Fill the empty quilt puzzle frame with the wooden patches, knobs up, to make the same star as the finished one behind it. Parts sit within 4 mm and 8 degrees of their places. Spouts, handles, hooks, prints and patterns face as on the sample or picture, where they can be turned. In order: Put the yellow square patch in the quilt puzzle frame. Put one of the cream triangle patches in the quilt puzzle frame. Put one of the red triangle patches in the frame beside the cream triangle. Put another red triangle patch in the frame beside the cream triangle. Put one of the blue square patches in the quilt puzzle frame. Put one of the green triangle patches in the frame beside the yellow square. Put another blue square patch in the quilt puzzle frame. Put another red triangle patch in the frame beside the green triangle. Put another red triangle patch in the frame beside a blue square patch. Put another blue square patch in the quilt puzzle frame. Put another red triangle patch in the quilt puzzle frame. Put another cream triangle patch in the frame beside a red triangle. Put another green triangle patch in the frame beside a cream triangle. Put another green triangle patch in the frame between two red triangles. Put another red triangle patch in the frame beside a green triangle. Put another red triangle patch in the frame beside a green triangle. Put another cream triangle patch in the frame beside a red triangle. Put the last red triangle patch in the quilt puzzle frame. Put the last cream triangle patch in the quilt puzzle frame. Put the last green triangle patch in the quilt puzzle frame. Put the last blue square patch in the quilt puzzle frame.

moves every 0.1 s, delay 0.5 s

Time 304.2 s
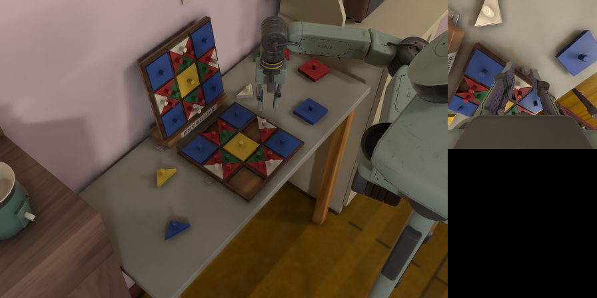C552 R527769514500600500600500490031e615722497

R517500568501521499500
R516500563502519499500
R514501555502517500500
R510502540502512500500
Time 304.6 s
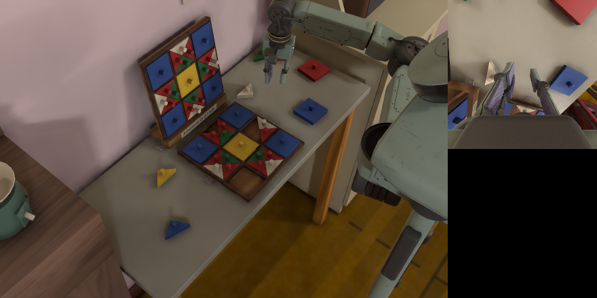C552 R534769541500600499592500462031e612721498

R505504523501507500500
R501506511
R500507504
hold
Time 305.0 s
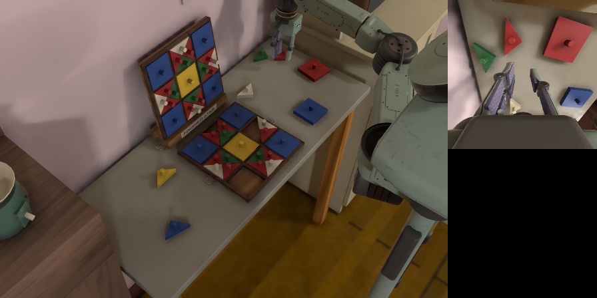C552 R541769567500600499578499437031e599720501

R500502500501500500500
R499500500
hold
R500501500
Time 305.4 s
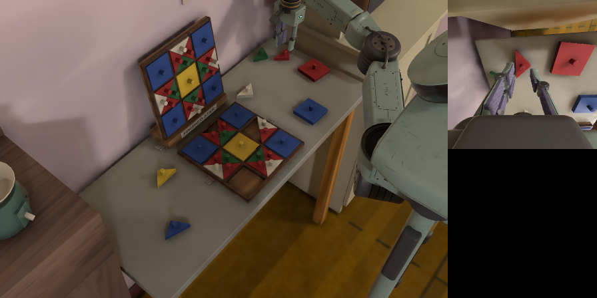C552 R544770576500600499572499430031e594721502

R500507499
R501513498
R500514499
R500511500500500500470
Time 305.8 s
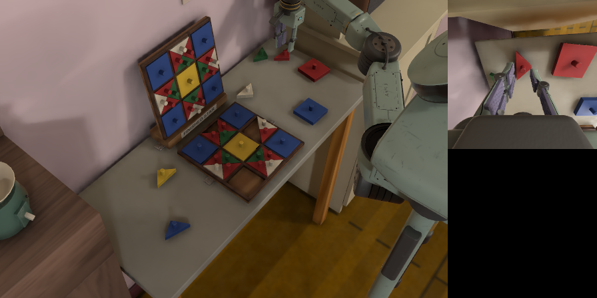C552 R543771576500600500572500430031e595722502

hold
R500503500
hold
hold
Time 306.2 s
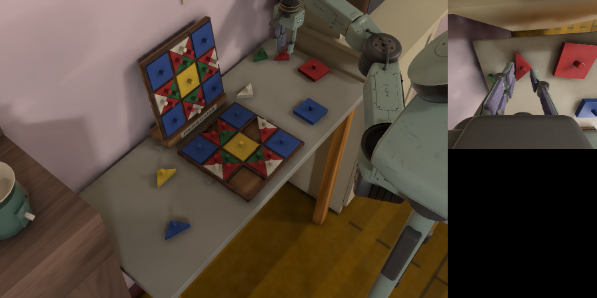C552 R543775576500600500572500430031e596724502

hold
hold
hold
R500499500
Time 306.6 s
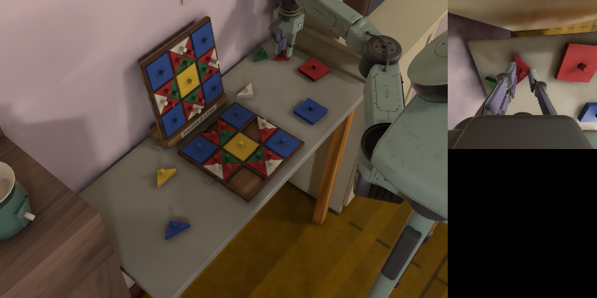C552 R543777576500600500572500430015e596724502

R500495500
R500489499
R499480495
R496472489
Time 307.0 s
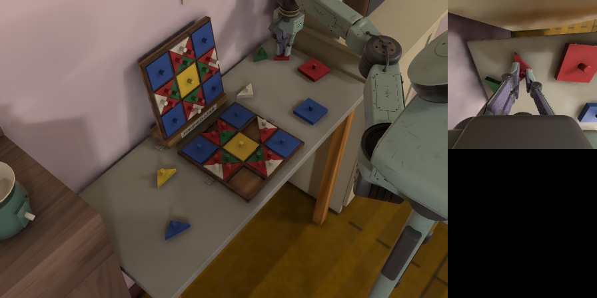C552 R543777576500600500572500430010e596724502

R490474474
R485483458500499500500
R481493444500498499500
R478498438499498500500e522502495
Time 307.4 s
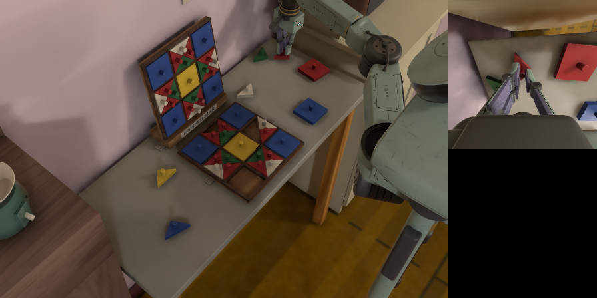C552 R543774575500600500572500430010e596722502

R476500433498498500500
R477501433498498500500
R477501434
R476501432499498500500
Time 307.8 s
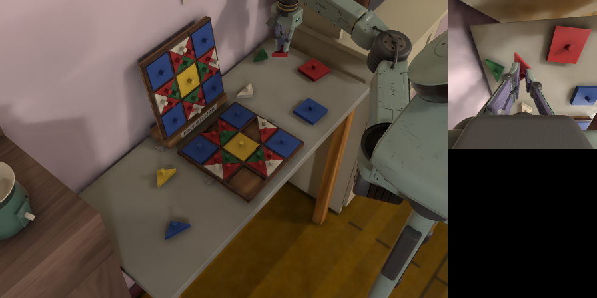C552 R539765563500600502572501431010e605718500

R475500432499498500500
R476500434498498500500
R477501437498498500500
R481502446
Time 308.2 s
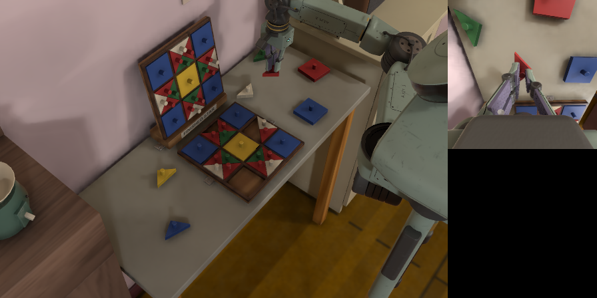C552 R529765536501600501574500433010e611718498

R486507461499499501500
R491512476
R496514490
R498512496
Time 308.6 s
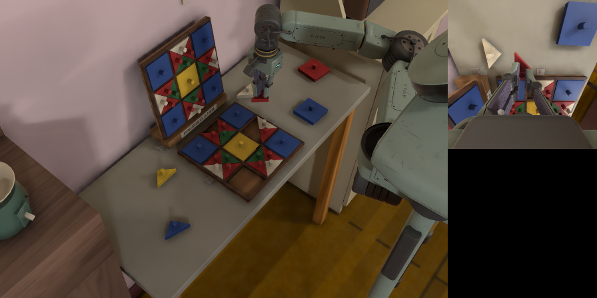C552 R520765509501600501576500435010e608716499

hold
R500502500
hold
hold
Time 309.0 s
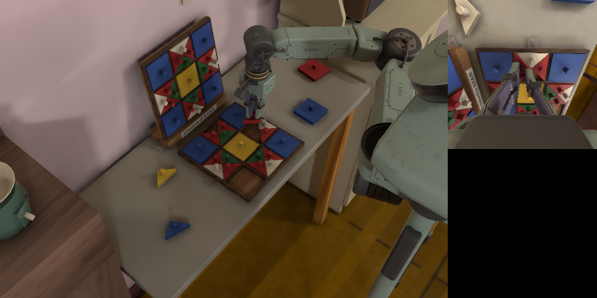C552 R515768495500600500577500436010e604717500

R499501500500499500500
R499502500500498500500
R499504500
R500505500
R500505500
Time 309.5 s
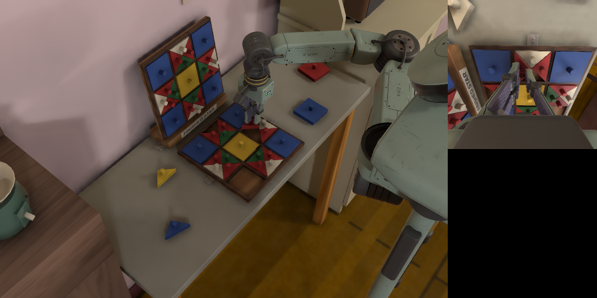C552 R514771494500600500577500436010e604718500

R500505501
R500506501
R500506500
R500505500
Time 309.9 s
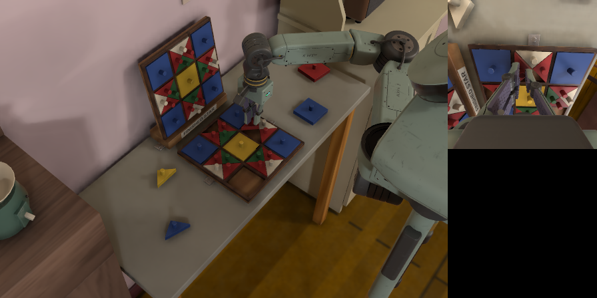C552 R514772494500600500578500438010e604719500

hold
hold
hold
hold
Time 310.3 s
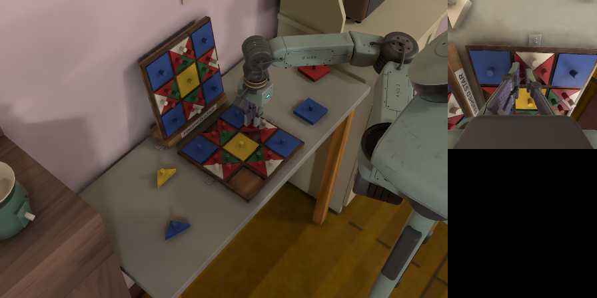C552 R514774495500600500578500438010e604720500

R500501500500500500510
R500501500500500500508
hold
hold
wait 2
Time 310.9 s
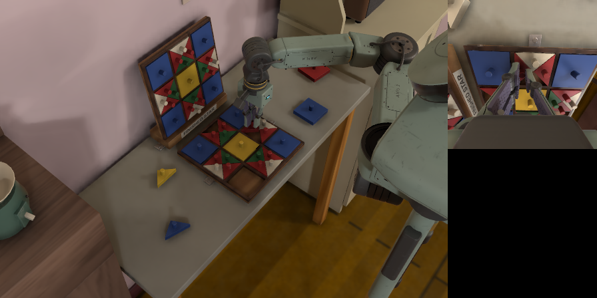C552 R514775495500600500578500438010e604720500

R500495500
R500490501
R500485502
R499484505500500500512
R498488517
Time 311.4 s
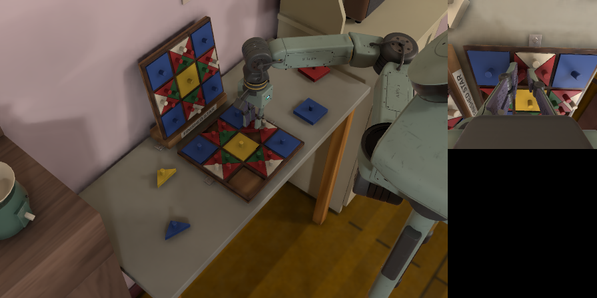C552 R514775495500600500578500438018e604721500

R498495532
R497500550500501499500
R495501561
R495500563500501500500
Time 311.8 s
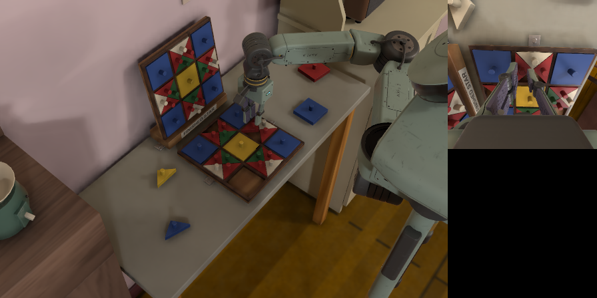C552 R514770495500600500578500437019e604718500

R496500558501501500500
R497502544501501500500
R498504527
R499506512
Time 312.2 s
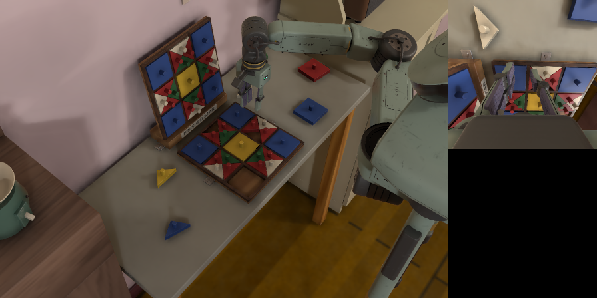C552 R513769514501600500578499437030e601718501

R499506504
R499504500
hold
hold
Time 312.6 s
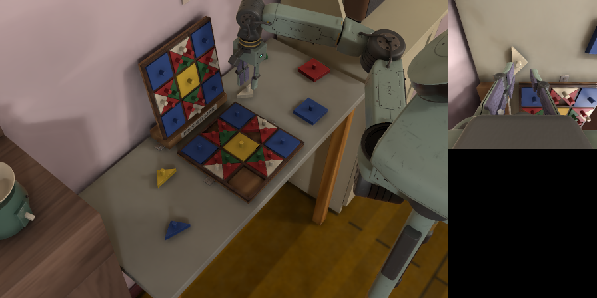C552 R511769532501600499577499436030e595719502

hold
R500507499
R500514499
R501515499
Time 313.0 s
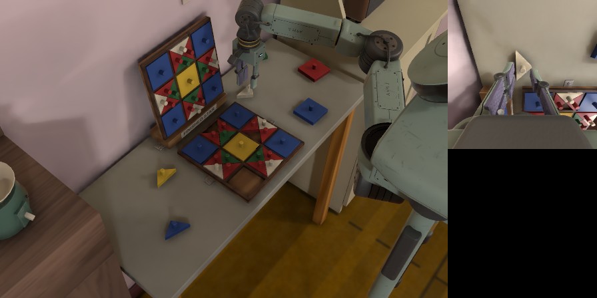C552 R511771533501600500577499436030e595720502

R501512500500501501470
R500506500
R500502500500500500500
R499500500
hold
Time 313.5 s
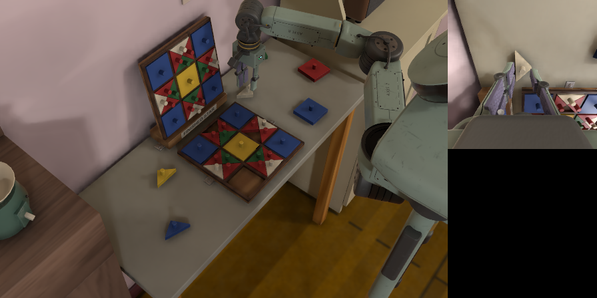C552 R511775533501600500577499436030e596722502

hold
hold
hold
R500499500
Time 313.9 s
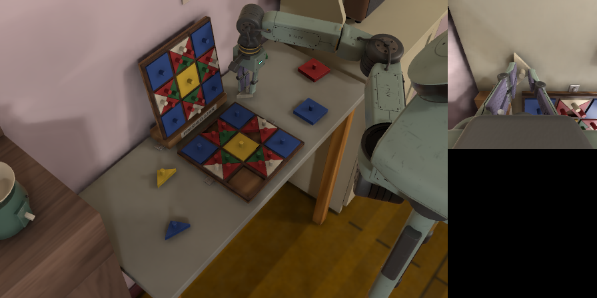C552 R511777532500600500577500436014e596723502

R500496500
R500491499
R499481496
R497473491
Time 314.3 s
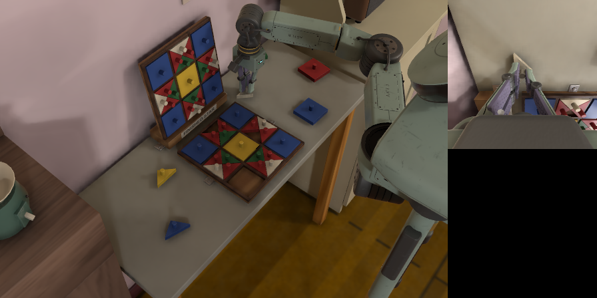C552 R511777532500600500577500436010e596723502

R491475477
R485482463
R478492451e488496501
R472497445
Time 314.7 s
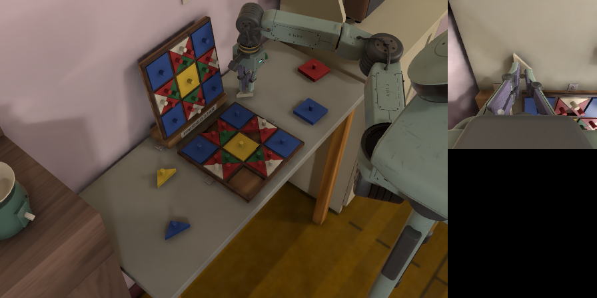C552 R511774532500600500577500436010e596721502

R466500446
R462500449
R464501459500499500500
R468502467
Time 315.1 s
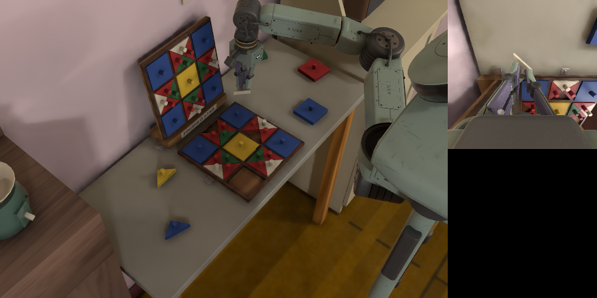C552 R507765521500600501577500436010e593716502

R479507479
R489513490
R496514497
R499511499
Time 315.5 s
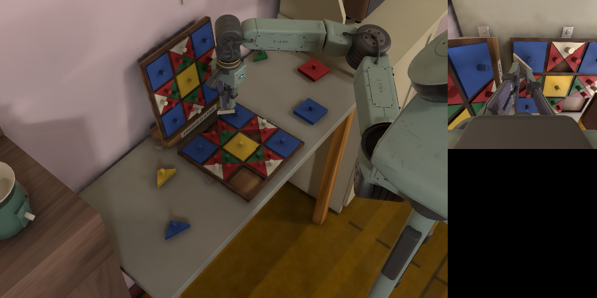C552 R493765500501600501577500436010e580715502

R500506500
hold
hold
hold
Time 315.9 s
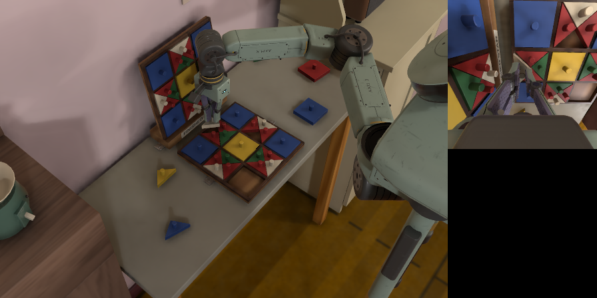C552 R485769492501600501577500436010e574716502

R500500500500502500500
R500502501500504500500
R501504501500504500500
R501505501
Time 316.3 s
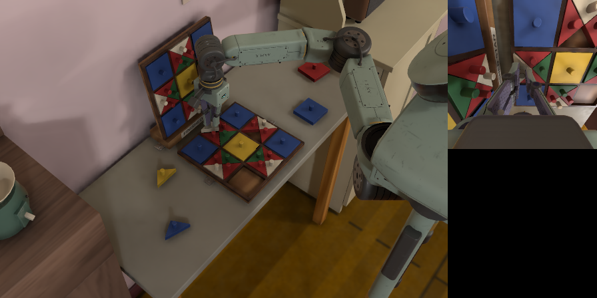C552 R485771492500600501577500436010e574717502

R500505500
R500506500
R500506500
R500508500
R500508501
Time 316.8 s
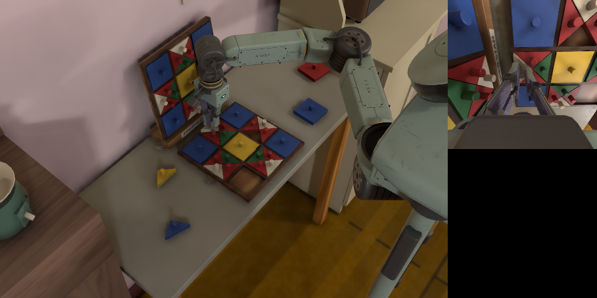C552 R485772492500600501574500433010e575717502

R500500501
hold
hold
hold
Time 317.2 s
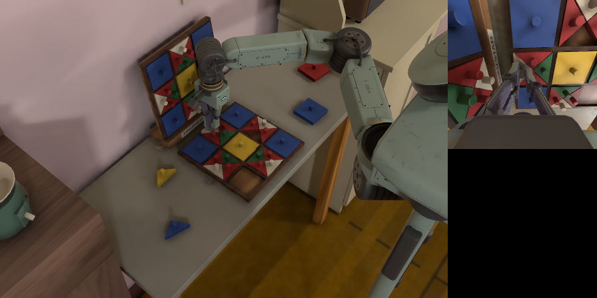C552 R485773492500600501574501433010e574718502

hold
hold
R500496501
R500492501
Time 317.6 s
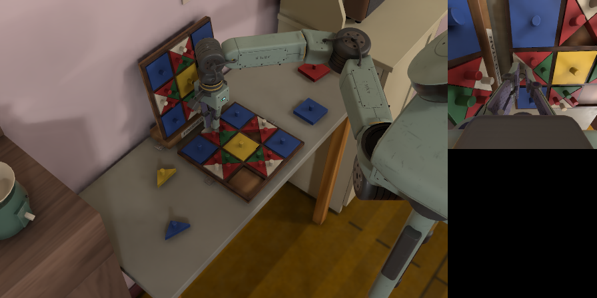C552 R485773492501600500574500433010e574718502

R500490500
R500492500
hold
hold
hold
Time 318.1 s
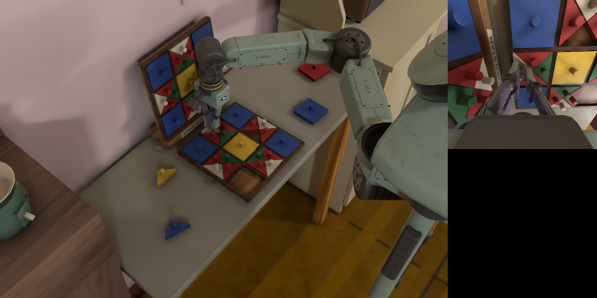C552 R485772492501600500574500433010e575717502

R500500500498500501500
R500500500497500502500
R501500500495500504500
R501500500495500505500
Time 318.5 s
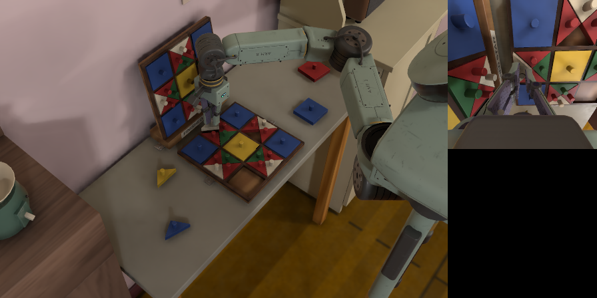C552 R485770492500600501574500433010e575716502

R501500500496500504500
R500501500
R500502500
R500503500
hold
